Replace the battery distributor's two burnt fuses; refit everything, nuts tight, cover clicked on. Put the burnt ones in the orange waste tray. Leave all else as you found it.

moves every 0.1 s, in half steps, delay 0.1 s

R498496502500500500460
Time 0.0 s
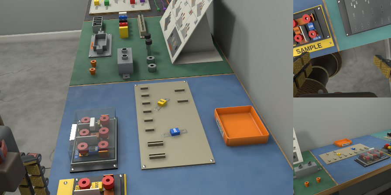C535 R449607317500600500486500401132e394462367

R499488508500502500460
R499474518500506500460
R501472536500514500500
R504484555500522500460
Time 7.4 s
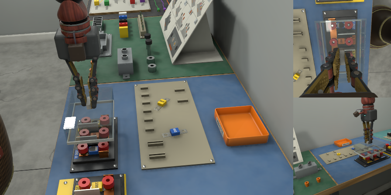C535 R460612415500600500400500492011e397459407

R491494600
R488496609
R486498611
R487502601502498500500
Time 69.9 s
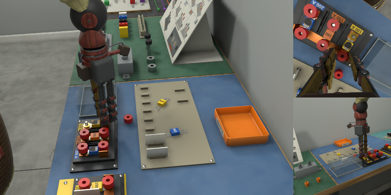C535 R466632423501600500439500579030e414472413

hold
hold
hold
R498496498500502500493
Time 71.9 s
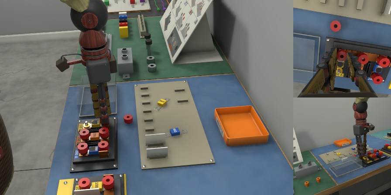C535 R466632422500600500539500408023e414472413

R500496500500380498500
R500496500500382500500
R500496500500382500500
R498496500502382498500
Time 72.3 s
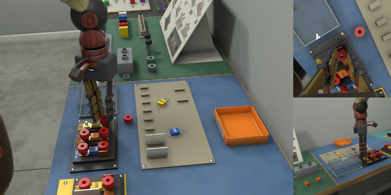C535 R466632422500600500596500472023e414472413

R498496500502382500500
R498496500500382500500
R498496500500382498500
R498496500500382498500
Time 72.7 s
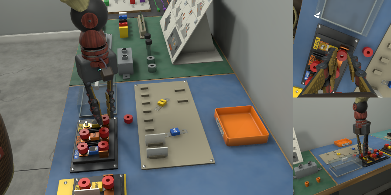C535 R466632422500600500582500557023e414472413

R498496500500392500510
R496496499502432500508
hold
R496496497500496498500
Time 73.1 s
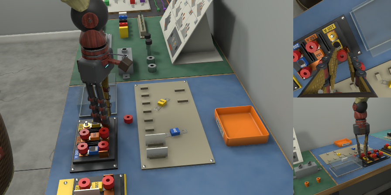C535 R466632423500600500533500595024e414472413

R498496498
hold
R498496500500510500500
R498496498500550500500
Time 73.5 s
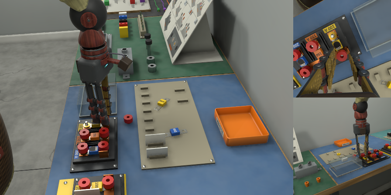C535 R466632423501600500533500594031e414471413

R498496498500592500500
R498496498500612500500
R498496500500618500500
R498496500500618500500
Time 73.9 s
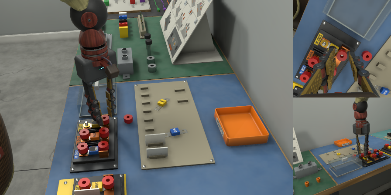C535 R466632423500600500585500553031e414471413

R498498498500616500500
R498498498500616500500
R496496497500618500500
R496496497500618500500
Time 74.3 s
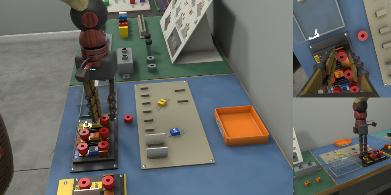C535 R466632423500600500595500468031e414471413

R498496500500618500500
R498498500500618500500
R498498498500616500500
R498496498500616500500
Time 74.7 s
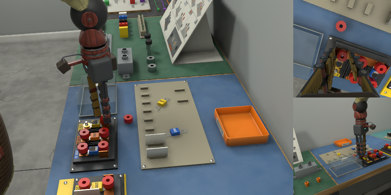C535 R466632423500600500535500406031e414471413

R498496498500618500500
R496496499500618500500
R496498499500616500500
R498496498500616500500
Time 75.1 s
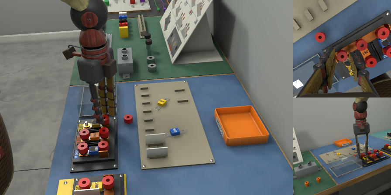C535 R466632423500600500450500414031e414471413

R498496498500618500500
R498496498500618500500
R496498499500616500500
R498498500500616500500
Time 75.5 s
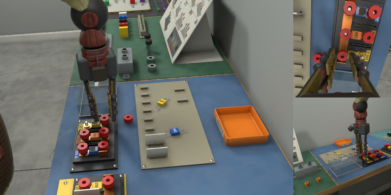C535 R466631422500600500401500484031e414471413

R498498498500618500500
R498498498500618500500
R496498497500608500500
R496498499500568500500
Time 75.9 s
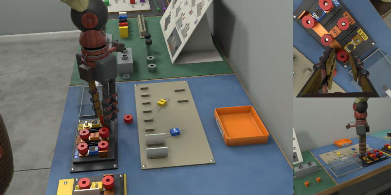C535 R466632422500600501425499566031e414471413

R498496500
hold
hold
R498498498498500498500
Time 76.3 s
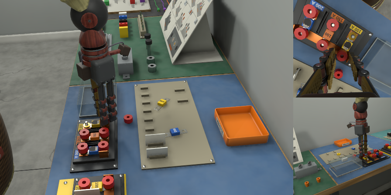C535 R466632423500600501439499579031e414471413

R498498498498500498488
hold
hold
hold
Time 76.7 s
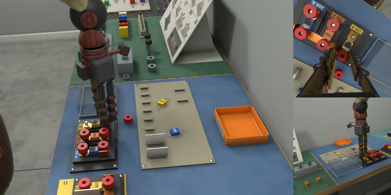C535 R466632423501600500439501579031e414471413

hold
hold
hold
hold
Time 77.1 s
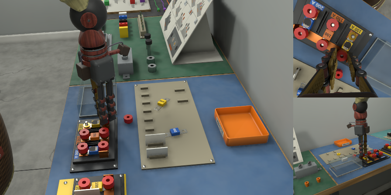C535 R466632423501600500439500579023e414471413

R498496498500492500495
R498496498500452500500
R498496498500408500500
R498496498500386500500
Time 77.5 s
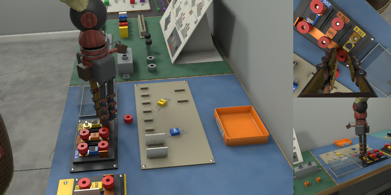C535 R466632423500600500422500562023e414471413

R498496498500382500500
R498496498500382500500
R500496498500380500500
R500496498500380500500
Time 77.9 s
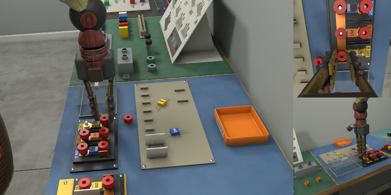C535 R466632423500600500402500480023e414471413

R500496498500382500500
R500496498500382500500
R500496498500382500500
R500496498500382500500
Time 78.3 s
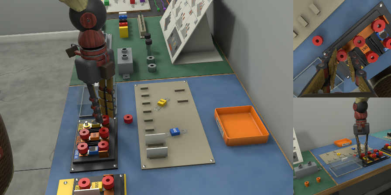C535 R466632422500600500454500411023e414471413

R500496500500380500500
R500496500500380498500
R500496500500382498500
R500496500500382500500
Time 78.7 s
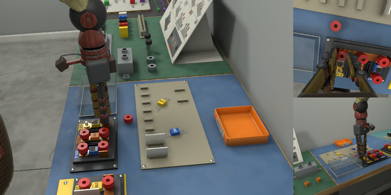C535 R466632422501600500539500408023e414471413

R500496502500382500500
R500496502500380500500
R498496502500380498500
R498496502502382498500
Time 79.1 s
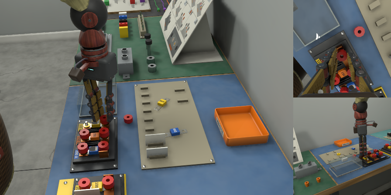C535 R466632422500600499596500472023e414471413

R498496500502382500500
R498496500500382500500
R498496500500382500500
R496496499500382500500
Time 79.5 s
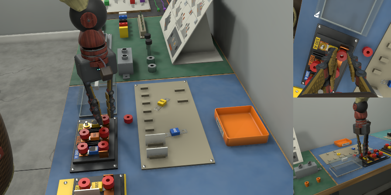C535 R466632422501600500582499557023e414471413

R496496499500390500510
R496496499500432500507
R496496499500476500500
hold
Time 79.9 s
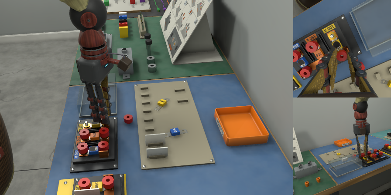C535 R466632423501600500533500595025e414471413

hold
hold
R500498498500508500500
R498496498500548500500
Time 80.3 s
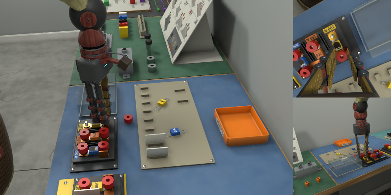C535 R466632423501600500533500594030e414471413

R498496498500592500500
R498496498500614500500
R498496498500618500500
R498496498500618500500
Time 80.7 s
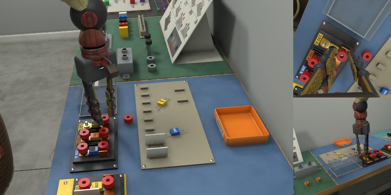C535 R466632423500600500585500553030e414471413

R498496500500618500500
R498496500500616498500
R496498497500616498500
R496498497500618500500
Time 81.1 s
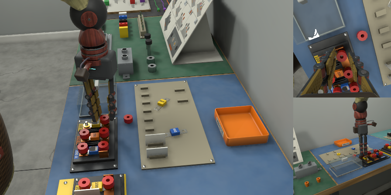C535 R466631423501600500595499468030e414471413

R498496498502618500500
R498496500502616500500
R498496498500616500500
R498496498500618500500
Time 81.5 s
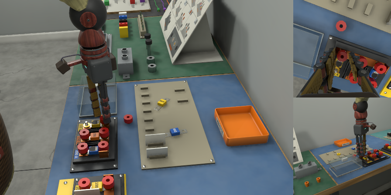C535 R466631423501600500535500406030e414471413

R498496500500618500500
R496498499500616500500
R498498498500616500500
R498498498500618500500
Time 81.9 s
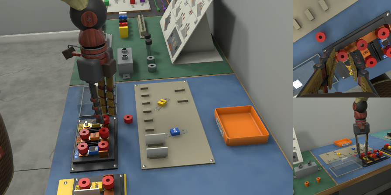C535 R466631423500600500450500413030e414471413

R498496498500618498500
R496496499500616498500
R496496499502616500500
R498496498502618500500
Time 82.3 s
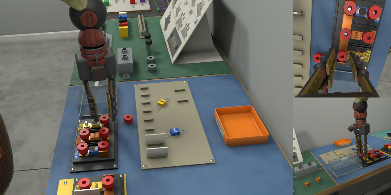C535 R466631423501600500401501483030e414471413

R500498498500618500500
R498498500500616500500
R498498500500608500500
R496498497500568500500
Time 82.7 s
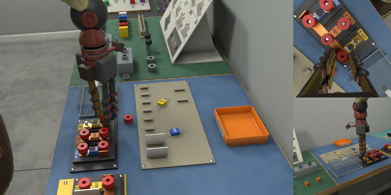C535 R466632423500600500424500565030e414471413

R496498497500526498500
hold
R498496500
R498496500500498500488
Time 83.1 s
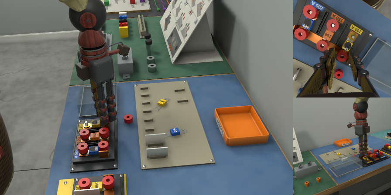C535 R466632423501600500440500580030e414471413

hold
R498496498
hold
hold
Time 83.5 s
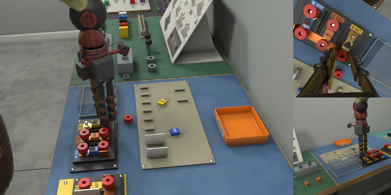C535 R466632423501600500439500579030e414471413

hold
hold
hold
R498498498500492500500
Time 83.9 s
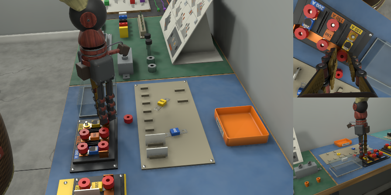C535 R466632423501600500439500579023e414471413

R498496498500452500500
R498496498500408500500
R498496498500386500500
R500496498500382500500
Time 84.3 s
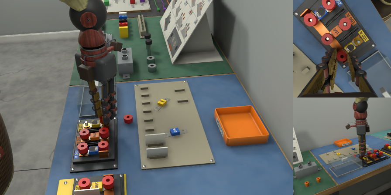C535 R466632423500600500410500543023e414471413

R500496498500382500500
R500496498500384500500
R500496498500384500500
R502496500500382500500
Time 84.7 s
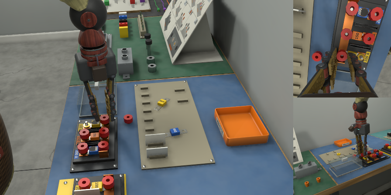C535 R466632423500600500409500458023e414471413

R502496500500382500500
R502496500500382500500
R502496500500382500500
R502496500502382498500
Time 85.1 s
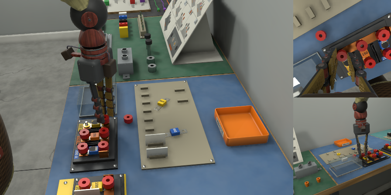C535 R466632422500600500475500403023e414471413

R500496500502384498500
R500496502500384498500
R500496502500382500500
R500496502502382500500
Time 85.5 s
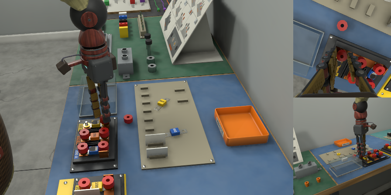C535 R466631422500600500559500419023e414471413

R500496502502382500500
R498496502502382498500
R498496502502382498500
R498496500502384500500
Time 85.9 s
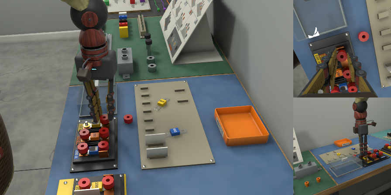C535 R466631422500600500600500495023e414471413

R498496500500384500500
R498496500500382498500
R498496500500382500500
R498496500502390500510
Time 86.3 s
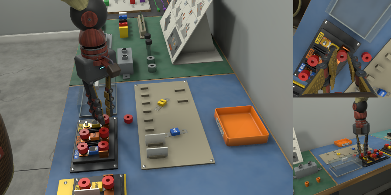C535 R466631423500600500567500574023e414471413

R498496500502432500508
R500496500500476498500
hold
hold
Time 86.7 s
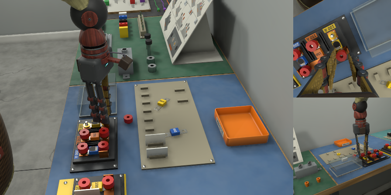C535 R466631423501600500532500595031e414471413

hold
R496498497500508500500
R496496497500548500500
R496496497500594500500
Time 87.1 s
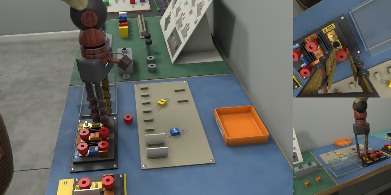C535 R466631423501600500538500592031e414471413

R498496498500614500500
R498496498500616500500
R498496500500616500500
R498496500500618500500
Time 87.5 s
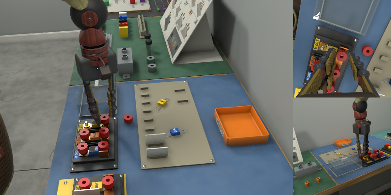C535 R466631423500600500594500533031e414471413

R498498498500618500500
R498498498500618500500
R496498497500618500500
R496496499500616498500
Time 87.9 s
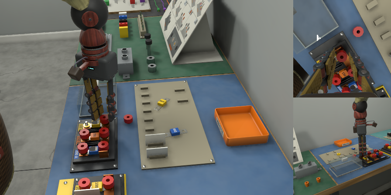C535 R466631423500600500585500448031e414471413

R498496500500616498500
R498496498500618500500
R498498498500618500500
R498498498500616500500
